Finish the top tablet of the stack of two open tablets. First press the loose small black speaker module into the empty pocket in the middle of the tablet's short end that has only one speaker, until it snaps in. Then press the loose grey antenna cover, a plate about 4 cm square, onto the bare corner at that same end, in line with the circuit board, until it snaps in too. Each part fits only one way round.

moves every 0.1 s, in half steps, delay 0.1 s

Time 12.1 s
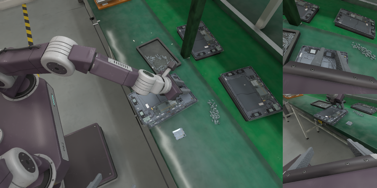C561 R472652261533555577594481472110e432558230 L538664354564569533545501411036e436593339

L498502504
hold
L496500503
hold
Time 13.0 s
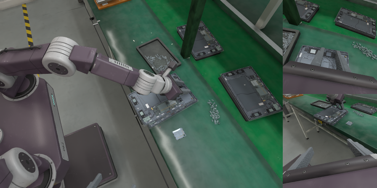C561 R472652261533555577594481472110e432558230 L538665354563570533545501411036e436594339

hold
L497496501
L497492501
L497490501
hold
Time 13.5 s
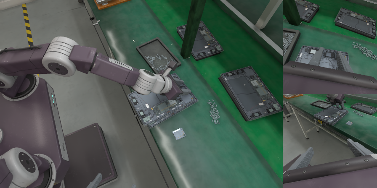C561 R472652261533555577594481472110e432558230 L538665354563570533545501411043e436593339

hold
hold
L498498499501500498463
hold
hold
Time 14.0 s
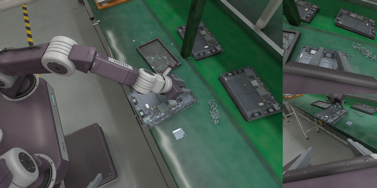C561 R472652261533555577594481472110e432558230 L538664354563570533545502411043e436593339

hold
hold
hold
L501498503
L503500504
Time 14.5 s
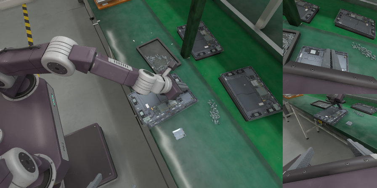C561 R472652261533555577594481472110e432558230 L538664354563570534545502411002e436593339

L504502502
L502504501
L499506502
L499508502
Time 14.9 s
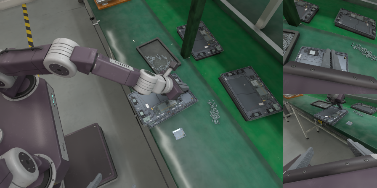C561 R472652261533555577594481472110e432558230 L539665354563570534545502411002e437594339

L497510501
L497510501499500502500
hold
hold
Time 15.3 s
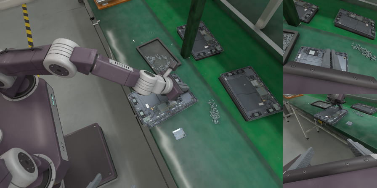C561 R472652261533555577594481472110e432558230 L539665354564569533545501411002e437595339

L491496487
L482484464499502502540
L474476431500502500540
L464476409499502497540
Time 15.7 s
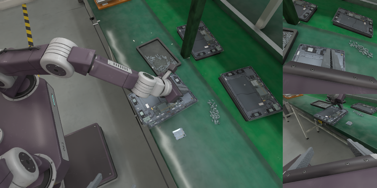C561 R472652261533555577594482472110e432558230 L537663349564570533545501411002e436593337

L460480396499502497540
L462486392500502500526
L462494390500504500500
L464500391
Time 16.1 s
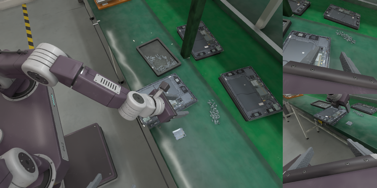C561 R472652261533555577594481472110e432558230 L530660327565569532543501410068e431587327

L466506397
L473512404498502499500
L486516429499504497500
L498520459
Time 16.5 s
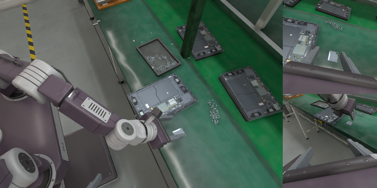C561 R472652261533555577594481472110e432557231 L524661308566568531542500409068e427590316

L502514483
L500504496
hold
hold
L510508507499500502481
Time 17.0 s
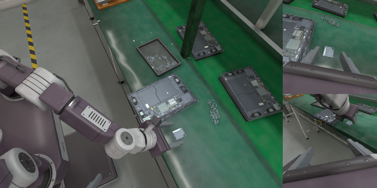C561 R472652261533555577594481472110e432557231 L524664302567568530541500409068e427594313

L521516512
L524522514499500502500
L519522511499502502500
L510518507
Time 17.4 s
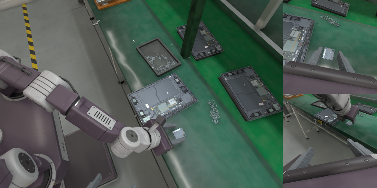C561 R472652261533555577594481472110e432557231 L527667304566569530541500409049e430600314

L505512504
hold
hold
hold
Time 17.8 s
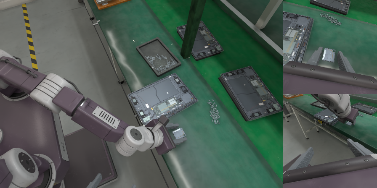C561 R472652261533555577594481472110e432557231 L529670305566570529540500408049e431603314

L497498501500500500497
hold
hold
L499498502498500499497
hold
